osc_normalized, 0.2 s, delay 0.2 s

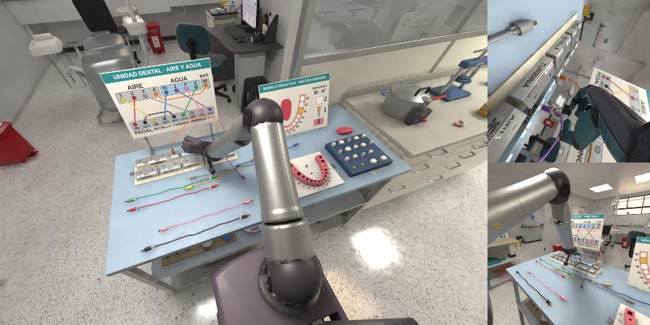R 754 129 920, 87 -21 -44, 21 98 -4, 11, tips 17 29 106, 18 66 107, 6 44 74, -9 40 65, -21 39 59. Base. Camera 16 128 1607, 60 -21 -77, -33 -94 0

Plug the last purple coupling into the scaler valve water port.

[-0.213, -0.188, 0.197, 0.092, 0.384, -0.083, 0.74, 0.000, 0.000, 0.000, 0.000, 0.000, 0.000, 0.000, 0.000, 0.000, 0.000, 0.000, 0.000, 0.000, 0.000, 0.000, 0.000, 0.000, 0.000]
